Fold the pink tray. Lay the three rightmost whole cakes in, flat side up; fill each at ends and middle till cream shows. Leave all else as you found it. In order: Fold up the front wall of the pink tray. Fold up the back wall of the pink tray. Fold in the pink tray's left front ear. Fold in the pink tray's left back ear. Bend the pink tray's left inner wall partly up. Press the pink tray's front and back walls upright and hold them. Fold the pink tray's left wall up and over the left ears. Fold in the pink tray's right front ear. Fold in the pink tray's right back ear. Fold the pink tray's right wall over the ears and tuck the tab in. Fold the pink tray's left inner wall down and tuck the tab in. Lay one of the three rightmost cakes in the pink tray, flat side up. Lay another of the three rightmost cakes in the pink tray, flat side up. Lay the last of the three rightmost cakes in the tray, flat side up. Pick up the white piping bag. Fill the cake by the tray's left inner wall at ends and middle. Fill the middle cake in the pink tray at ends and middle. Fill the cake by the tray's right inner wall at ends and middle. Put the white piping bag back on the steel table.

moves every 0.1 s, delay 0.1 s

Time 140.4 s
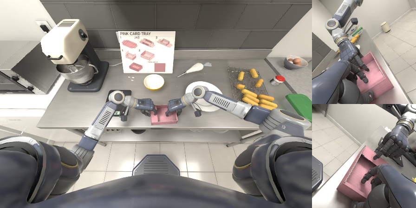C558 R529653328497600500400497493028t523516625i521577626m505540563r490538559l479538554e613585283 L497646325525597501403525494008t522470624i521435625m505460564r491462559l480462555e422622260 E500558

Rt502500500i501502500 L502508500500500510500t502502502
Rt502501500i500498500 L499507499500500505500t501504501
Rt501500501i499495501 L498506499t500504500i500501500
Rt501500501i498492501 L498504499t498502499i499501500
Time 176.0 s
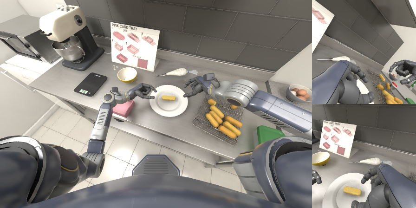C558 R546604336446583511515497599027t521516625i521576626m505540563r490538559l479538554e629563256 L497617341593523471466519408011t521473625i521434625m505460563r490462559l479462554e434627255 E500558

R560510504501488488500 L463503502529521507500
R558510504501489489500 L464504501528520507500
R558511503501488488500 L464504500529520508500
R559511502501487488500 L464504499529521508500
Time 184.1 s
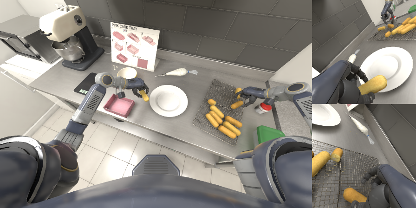C558 R635636342500600500455500589027t521516625i521576626m505540563r490538559l479538554e628573247 L481627349528596503415527455012t521474625i521434626m506460564r490462559l479462554e410611274 E500558

L447498489504535492500
L448499489504535492500
L452508491504533493500
L459518492503529494500e499475529
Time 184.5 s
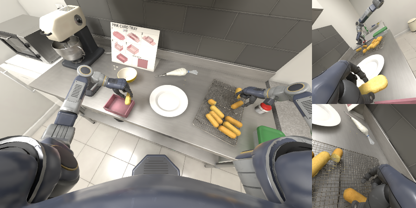C558 R636636342500600500455500589027t521516625i521576626m505540563r490538559l479538554e628573247 L462626345538592495407538499012t521474625i521434626m506460564r490462559l479462554e405603279 E500558

L475523494501518496500
L490523497500507499500
L499516498
hold
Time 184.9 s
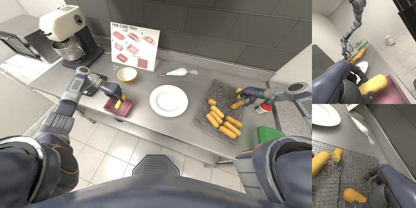C558 R636636342500600500455500589027t521516625i521576626m505540563r490538559l479538554e628573247 L447634342542589485416545531012t521474625i521434626m506460564r490462559l479462554e406597286 E500558

hold
hold
hold
R499508500500501500500 L501507501
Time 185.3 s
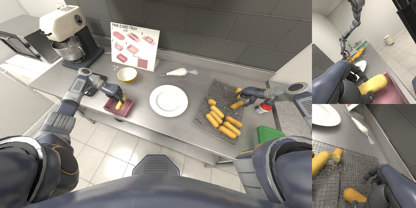C558 R636636342500600500455500589027t521516625i521576626m505540563r490538559l479538554e628573247 L447637342541590485416544532012t521474625i521434626m506460564r490462559l479462554e406598287 E500558

R499518500 L503515503499500501500
R500521500500501499500 L504520502
R500519500 L503521500499499500500
R499515499 L503518498
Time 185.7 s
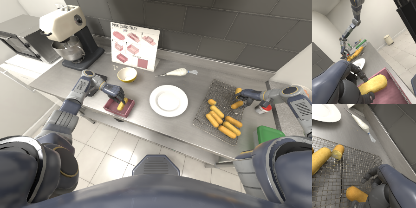C558 R636642342500600500456500590027t521516625i521576626m505540563r490538559l479538554e627577248 L448641343541590484416544531012t521474625i521434626m506460564r490462559l479462554e409598289 E500558

R498511498 L503514497
R499506498 L503509497
L503506497
L502503498
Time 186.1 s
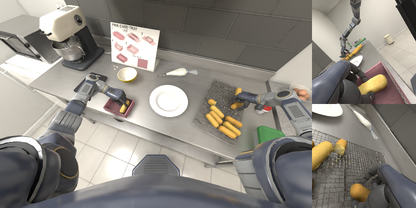C558 R636648342501600500457500590027t521516625i521576626m505540563r490538559l479538554e626580248 L450649343541590483416544530012t521474625i521434626m506460564r490462559l479462554e411600289 E500558

hold
hold
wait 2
R499498499
hold
